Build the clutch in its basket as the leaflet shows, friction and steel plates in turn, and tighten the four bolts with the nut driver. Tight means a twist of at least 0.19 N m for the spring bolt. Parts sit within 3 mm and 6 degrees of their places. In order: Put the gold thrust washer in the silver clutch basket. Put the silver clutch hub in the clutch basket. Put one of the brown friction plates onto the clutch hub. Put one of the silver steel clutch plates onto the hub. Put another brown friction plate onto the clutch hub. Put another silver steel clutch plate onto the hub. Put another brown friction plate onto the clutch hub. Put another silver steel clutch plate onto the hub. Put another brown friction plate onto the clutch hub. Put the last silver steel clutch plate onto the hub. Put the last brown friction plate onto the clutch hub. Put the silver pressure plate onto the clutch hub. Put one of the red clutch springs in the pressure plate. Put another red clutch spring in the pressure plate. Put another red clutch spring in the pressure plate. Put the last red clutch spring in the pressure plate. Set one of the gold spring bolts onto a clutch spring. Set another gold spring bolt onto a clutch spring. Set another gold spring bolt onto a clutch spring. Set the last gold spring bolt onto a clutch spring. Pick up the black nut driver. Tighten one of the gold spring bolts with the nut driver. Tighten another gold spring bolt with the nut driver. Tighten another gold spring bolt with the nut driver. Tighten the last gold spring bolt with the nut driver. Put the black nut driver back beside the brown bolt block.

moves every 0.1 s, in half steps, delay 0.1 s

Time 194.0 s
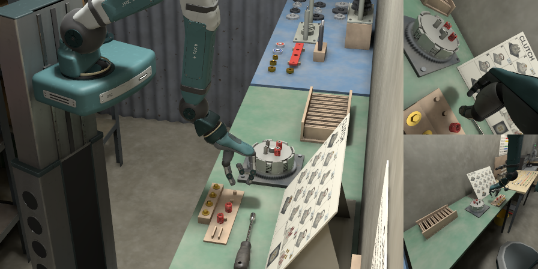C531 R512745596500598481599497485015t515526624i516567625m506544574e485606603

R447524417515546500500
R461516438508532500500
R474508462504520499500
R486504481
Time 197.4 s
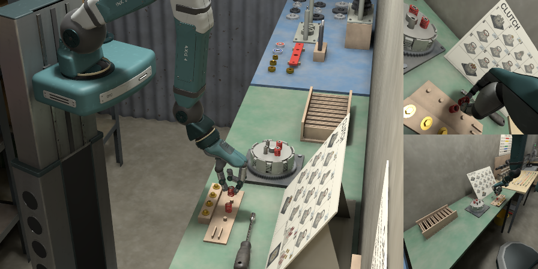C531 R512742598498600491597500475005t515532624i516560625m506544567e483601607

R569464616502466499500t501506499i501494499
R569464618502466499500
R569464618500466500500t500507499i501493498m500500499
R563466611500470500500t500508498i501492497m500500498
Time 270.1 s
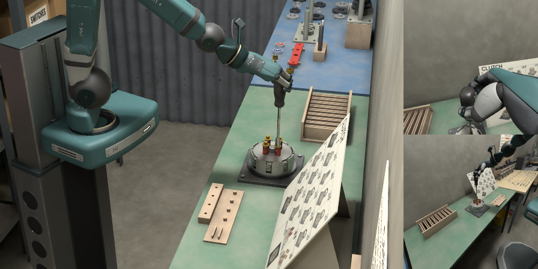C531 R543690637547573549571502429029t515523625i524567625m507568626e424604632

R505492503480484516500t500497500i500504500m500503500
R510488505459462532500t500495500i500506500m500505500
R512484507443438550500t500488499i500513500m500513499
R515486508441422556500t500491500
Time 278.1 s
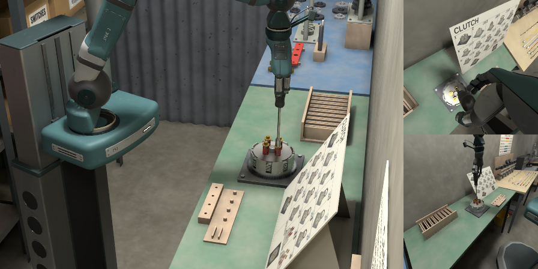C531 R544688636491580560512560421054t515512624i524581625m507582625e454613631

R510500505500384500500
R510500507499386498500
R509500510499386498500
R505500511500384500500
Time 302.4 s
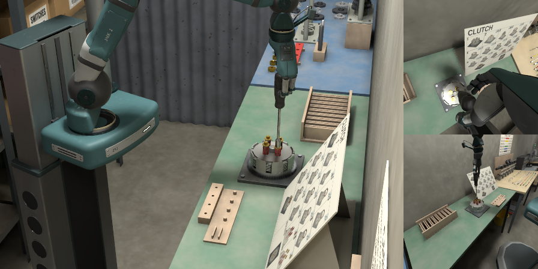C531 R544688637484580558521560423054t515512624i524582626m506582626e454613631

R510500507500384500500
R507500510500382500500
R505500511500384500500
R503500512500384500500
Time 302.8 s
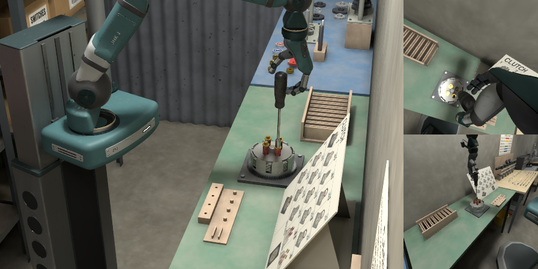C531 R545688637443580521575561472054t515512624i524582626m506582626e463618632

R501500512500384500500
R498498513500382500500
R495500512500382500500
R493500510500384500500
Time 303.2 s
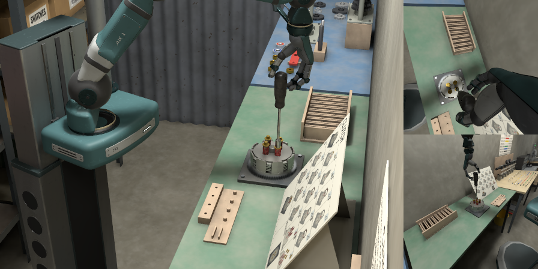C531 R545688638444580477574560530054t515512624i524582626m506582626e466619634

R490500509500384500500
R488500508500384500500
R488500503500384500500
R488500501500384500500
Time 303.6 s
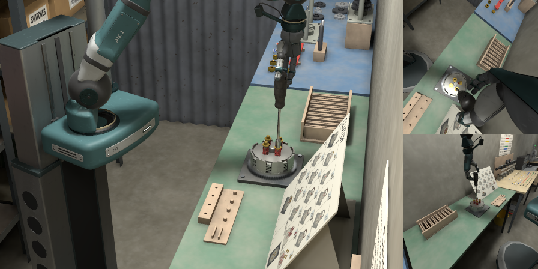C531 R544688638480580443527560575054t515512624i524582626m506582626e463618637

R487500499500382500500
R487502498500384500500
R488504495501384502500
R490504493501384502500
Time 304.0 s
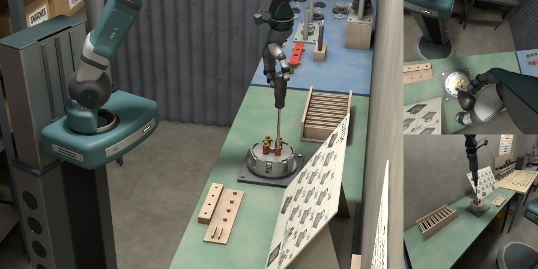C531 R543689638529580447462560570054t515512624i524582626m506582626e457614637

R493504490500392500500
R496502493500430500500
R498500499500472500500
hold
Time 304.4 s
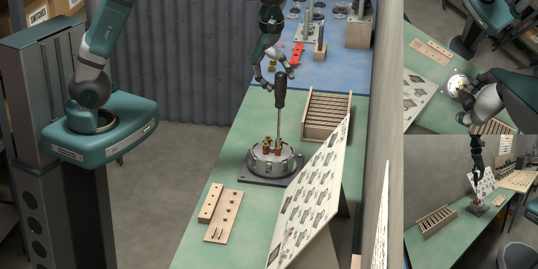C531 R543689638555580474428560534054t515512624i524582626m506582626e451611636

R500500500
Rt500505500i500495500m500495500
hold
Rt500505500i500495500m500495500
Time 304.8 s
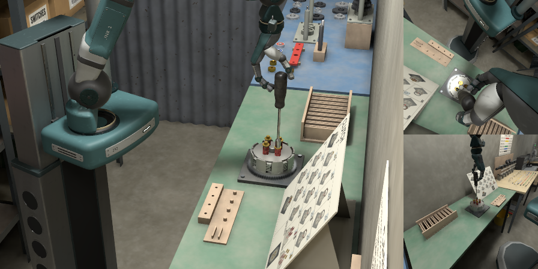C531 R543689638555580475428560534049t515515624i524579626m506579626e451611636

Rt500504500i500495500m500495500
Rt500504500i500495500m500495500
Ri500494500m500495500
Rt500499500i500499500m500495500
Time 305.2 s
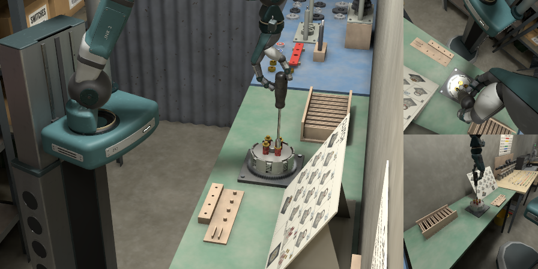C531 R543689638555580475428560534038t515519624i524573626m506572626e451611636

Rm500495500
Rt500506499i500496499m500497499
Rt501518497i499490498m500492497
R500500500500508500500t501520496i499489498m500491496
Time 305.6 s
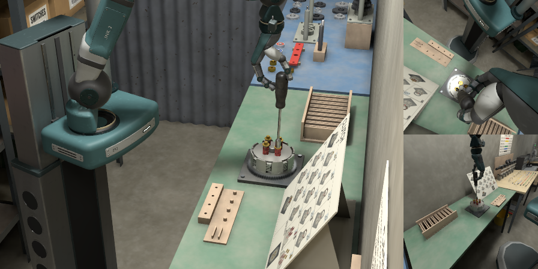C531 R543689638554580474428560534036t515520624i524571625m506571626e451611636

R503500503500542500500t502520496i499489498m500488496
R508500506500580500500t502521495i499488497m500486495
R510500507499600498500t502523494i498486496m499484494
R512502507499598496500t504525492i498486496m499482493
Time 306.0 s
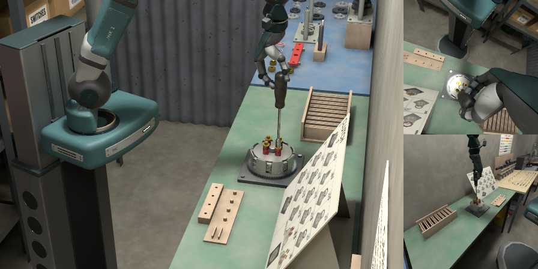C531 R543689638540580456444559558031t513524623i524568625m507572626e454612637

R509500504499564496500t508527492m498480493
Ri498489497m498479492
Rt512525493
R503502497500502494500
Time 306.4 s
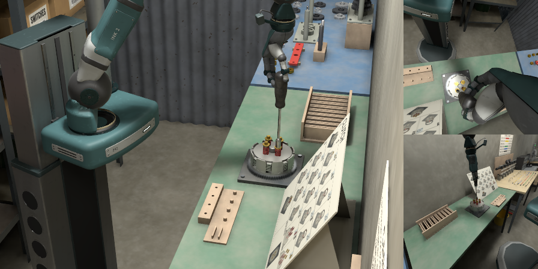C531 R543689639521580444468560574029t509525623i524567625m508573625e458615638

hold
Rt513526492
R504502499500508494500
R508502500500540494500
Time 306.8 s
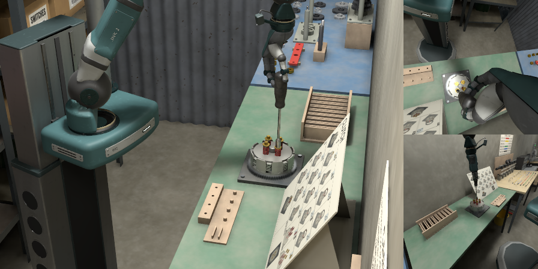C531 R543689639520580444469560574030t510525623i524567625m508573625e458615638

R512502499500568494500
R512502499500556494500t514526492
hold
hold
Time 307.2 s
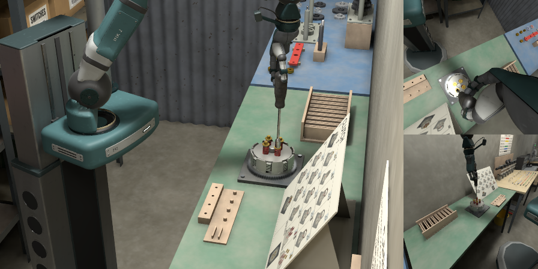C531 R543689639501580440494560580030t510525623i524567625m510573625e461616638

Rt516526491i497488496
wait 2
R505502496500518494500t517527491
R507502496500530494500
R507502496500526494500
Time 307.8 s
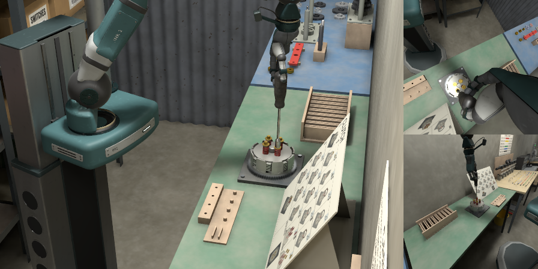C531 R543689639499580440496560580030t510525623i524567625m510574625e461616638

Rt519527491
hold
hold
Rt511514497i498494499m497488497
R505500495501508489500t499500500i499500500m500499500
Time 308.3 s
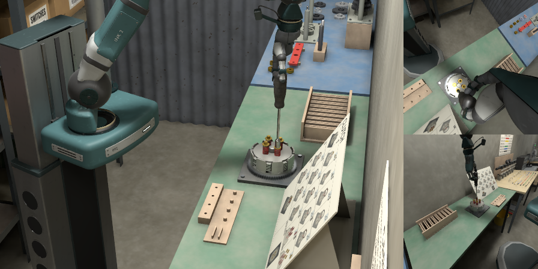C531 R543689639493579440503561579030t510525623i525567625m510574625e462617638

R505500495501516481500t500498500i500502500m500502500
R503502495504526472500t501496500i500504500m500504500
R498504494508542456500t504492500i500511500m499509500
R496504495514556446500t506491501i499512500m498504500
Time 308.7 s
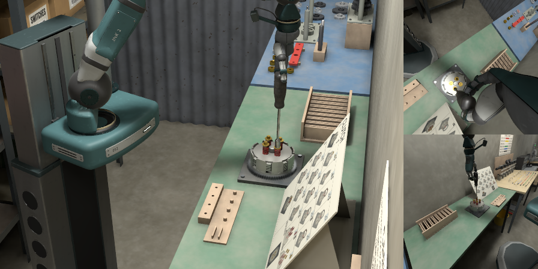C531 R544689639495581441517559579036t509522623i525569625m510576625e458615637

R494504493520560440500i499509500m497501500
R494506493526558438500t503498501i499502500
R492508494530556439500
R492508494534550444500
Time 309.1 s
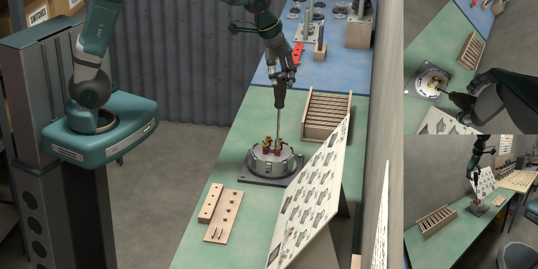C531 R544691638507588453567531568052t514513624i524580625m507580625e440607634

R495504497523530464500
R498502499
R502502499501502498500
hold
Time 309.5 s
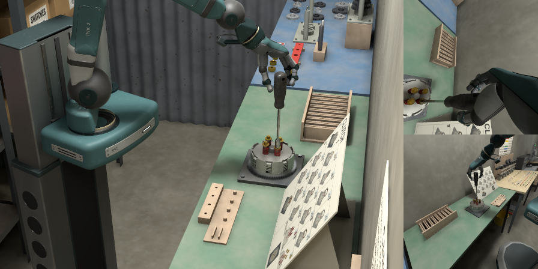C531 R543692638521591465585500552050t515514624i524579625m507580625e430605633

hold
Rt500505500i500495500m499495500
hold
Rt500505500m500495500
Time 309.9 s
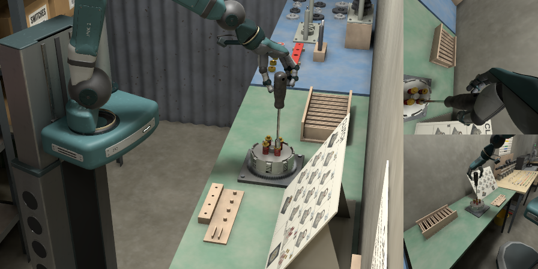C531 R543692638521591465585500552046t515516624i524577625m506577626e430605633

Rt500504500i500496500m500495500
Rt500504500i500496500m500495500
Rt500504500i500496500m500495500
Rt500504500i500496500m500495500
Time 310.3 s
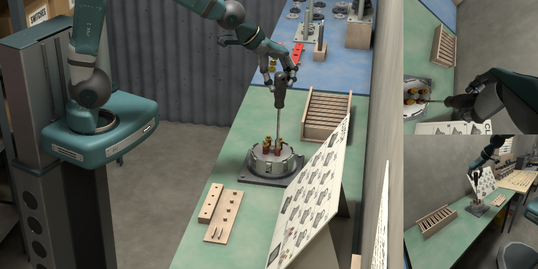C531 R543692638521591465585500552035t515521624i524572625m506571625e430605633

Rt500504500i500496500m500495500
Rt500504500i500496500m500495500
Rt500499500i500496501m500499500
Rt500502499i500501500m500498499
Rt501514497i499496499m500493497
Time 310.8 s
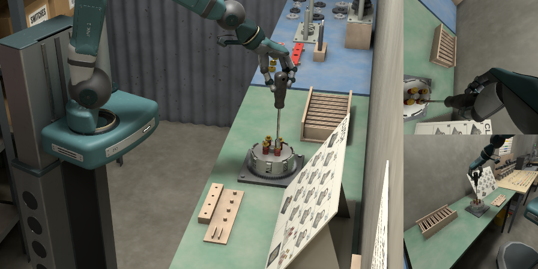C531 R543692638521591465585500552029t515522625i524567626m506567626e430605633

Rt503527492i499491497m499488495
Rt503533488i498485495m499484493
R500498500
R500496500i498485495m500483493
R500492500
